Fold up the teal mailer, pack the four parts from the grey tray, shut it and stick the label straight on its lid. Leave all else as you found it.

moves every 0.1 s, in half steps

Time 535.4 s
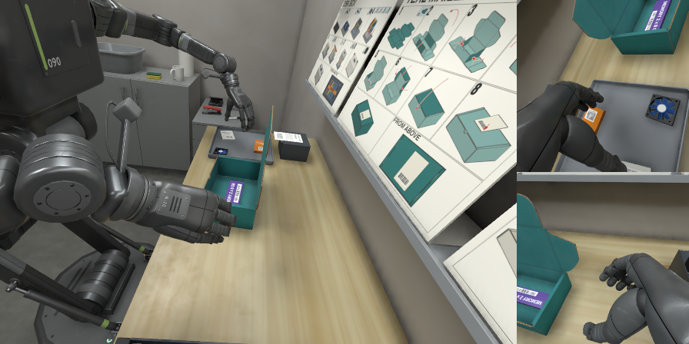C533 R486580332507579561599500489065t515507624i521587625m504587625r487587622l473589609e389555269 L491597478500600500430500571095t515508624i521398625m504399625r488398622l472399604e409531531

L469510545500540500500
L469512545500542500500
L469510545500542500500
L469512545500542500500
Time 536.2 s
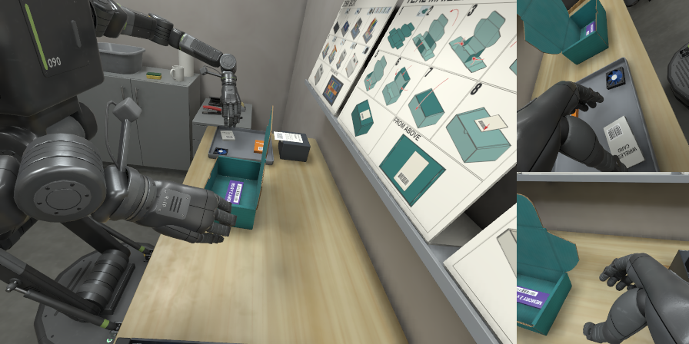C533 R486580332507579561599500489065t515507624i521587625m504587625r487587622l473589609e389555269 L479601496500600500477500597095t515508624i521398625m504399625r488398622l472399604e405531532

L492502512
hold
hold
L501498499
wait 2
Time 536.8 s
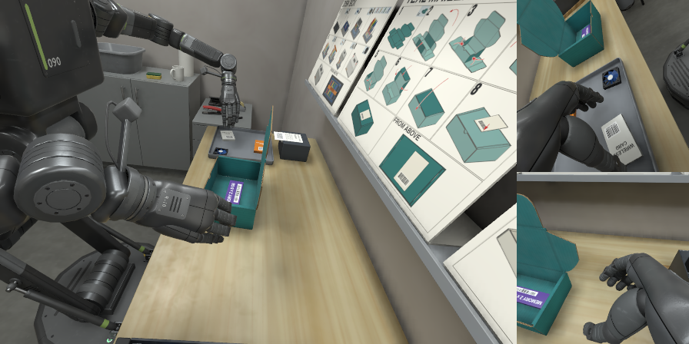C533 R486580332507579561599500489065t515507624i521587625m504587625r487587622l473589609e389555269 L479602497500600500479500598095t515508624i521398625m504399625r488398622l472399604e405531532

L503498500
L504498498
hold
hold
hold
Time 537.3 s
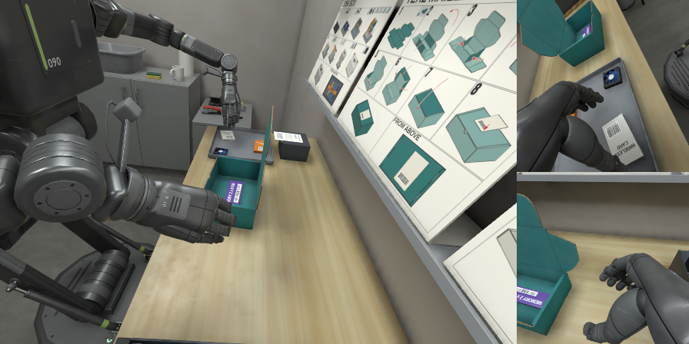C533 R486580332507579561599500489065t515507624i521587625m504587625r487587622l473589609e389555269 L480602497500600500479500598095t515508624i521398625m504399625r488398622l472399604e406531532

L506506497t500494500i500505500m500505500r500505500l500505502
L511514497t500489500i500510500m500511500r500510500l500509504
L515518495t500489500i500511500m500512500r500511500l500505502
L515516495t500499500i500499500m500501500r500505500l500501500
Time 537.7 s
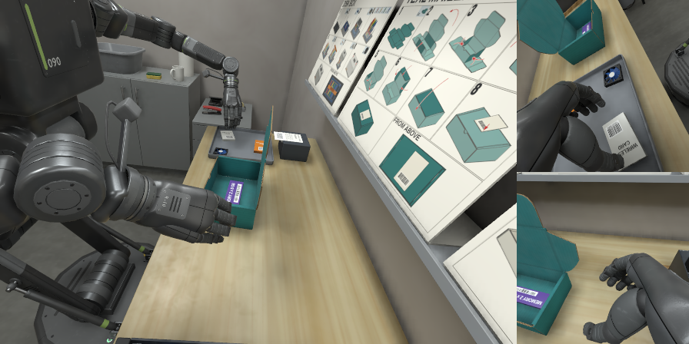C533 R486580332507579561599500489065t515507624i521587625m504587625r487587622l473589609e389555269 L482604496500600500479500598073t515497624i521409626m504410625r488408622l473409609e408533531

L514516494500498500500t500493500i500502500m500502500r500504500l500501500
L514516497t500497500m500502500
L514516497i500502500
L515516495i500503500l499497499
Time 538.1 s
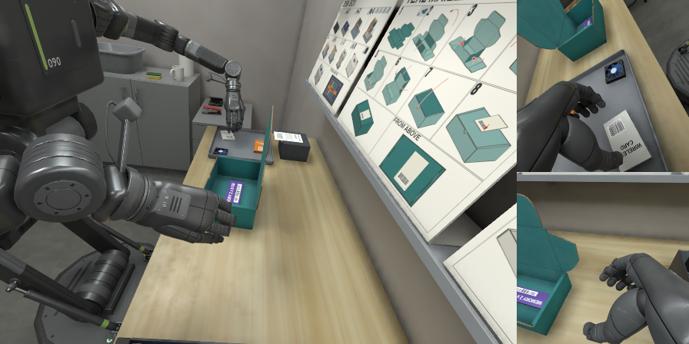C533 R486580332507579561599500489065t515507624i521587625m504587625r487587622l473589609e389555269 L485608495500600500478500598070t515495625i521409626m504411625r488411622l474413610e411535529

L515516495500498500500t500496500i500501500
L514518494t500500499i500500499
L508532497t500499500i500499500m500501500e515508492
L501544499t500502500i500501500
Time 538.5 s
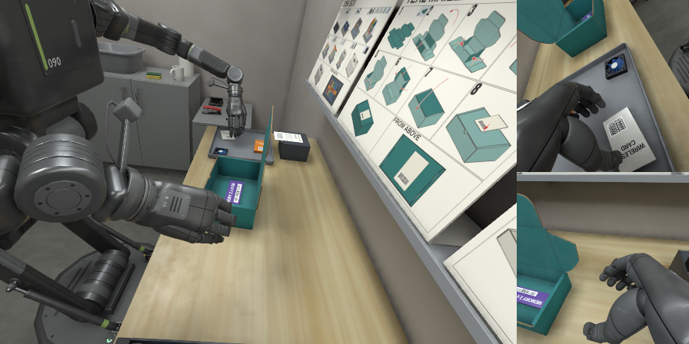C533 R486580332507579561599500489065t515507624i521587625m504587625r487587622l473589609e389555269 L487613494499600500477500597068t515493624i521410626m504412625r488411622l473412610e414538528

L500538500
L499524499
L500516500
L499520501t499497500i500502500m500503500r500502500l499500500
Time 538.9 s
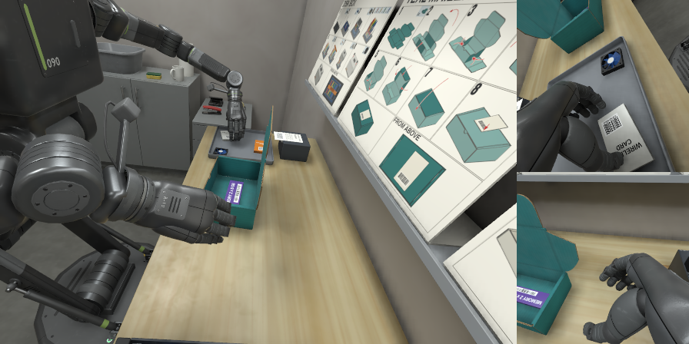C533 R486580332507579561599500489065t515507624i521587625m504587625r487587622l473589609e389555269 L487616494500600501477499597069t516496624i521411626m504412625r488411622l473412610e415539527

L499520501t499491500i500507500m500508500r500508500l499505500
Lt499487500i500511500m500512500r500511500l499509500
L499520501t499486501i500511500m500511500r500511500
Li500504500m500505500r500505500l500503498
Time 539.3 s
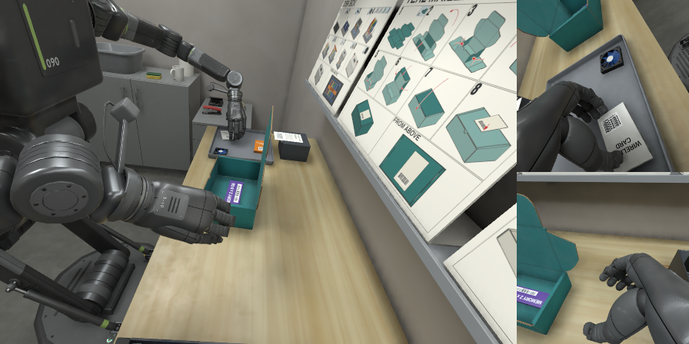C533 R486580332507579561599500489065t515507624i521587625m504587625r487587622l473589609e389555269 L487617495500600502477498597056t516493624i521422626m504423626r488423622l473422610e415539527

Lt499492501i500502500m500501500r500505500l500498499
Li500503499m500502499r500505500l500504499
Lt500491499i500504499
hold
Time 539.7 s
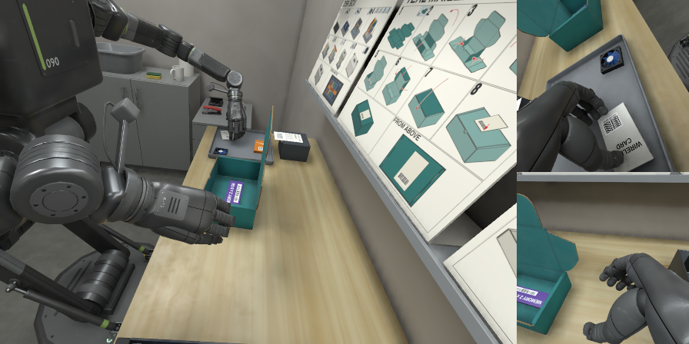C533 R486580332507579561599500489065t515507624i521587625m504587625r487587622l473589609e390555269 L487617494500600503477497597055t516494624i521425625m504424625r488428622l473425609e415539527

Lt499490500r500498500l500499500
Lt499489500i500502500m500502500r500501500l500501500
Ll500502500
Lt499488500i500503500m500503500r500499500l500499500
Lt499487500
Lt499489500i500501500m500501500r500495500l500495500
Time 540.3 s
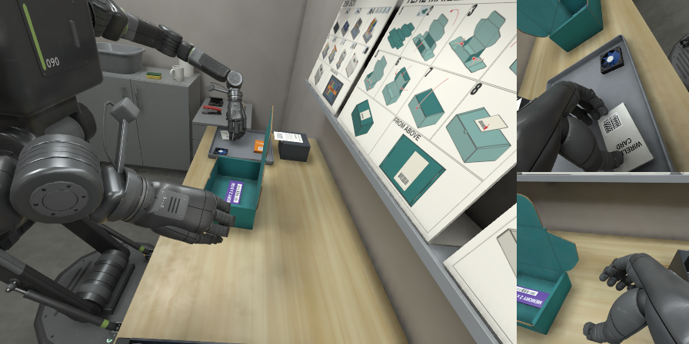C533 R486580332507579561599500489065t515507624i521587625m504587625r487587622l473589609e389555269 L487617494500600502477498597055t516494624i521425625m504424625r488426622l473424609e415539527

L499518501t499500502i500490502m500489501r500485501l499487500
L499516501t499510501i500478501m500481501r500479501l499478497
L497514500t499515500i500474500m500474500r500478500l500478494
L496512504t498517497i500484499r500483498
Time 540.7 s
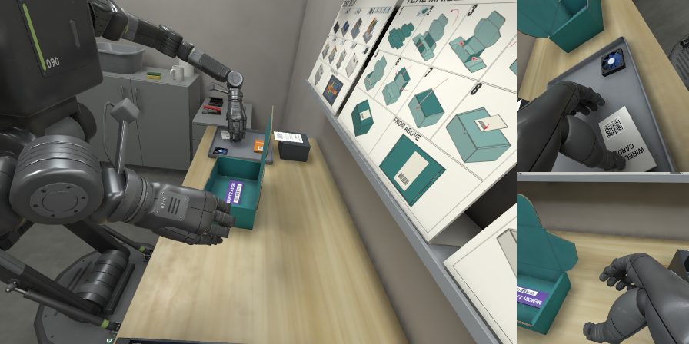C533 R486580332507579561599500489065t515507624i521587625m504587625r487587622l473589609e389555269 L487617493500600502477498597087t515503625i521401626m504402626r488403623l472401605e416539527

L496506507t499515496i500492498
L497496506t500511496r500495499
L499490501
L497488500500500497500t500502499
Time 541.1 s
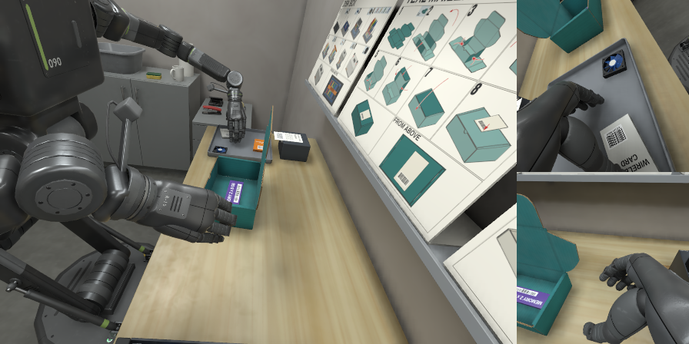C533 R486580332507579561599500489065t515507624i521587625m504587625r487587622l473589609e390555269 L487616495500600500477500597096t515516621i521401626m504396626r488395621l473399604e415539527

L493490502500500494500t500496502
L487494505502500491500t500495503
L486496506502500491500t500495502
L486498506502500491500
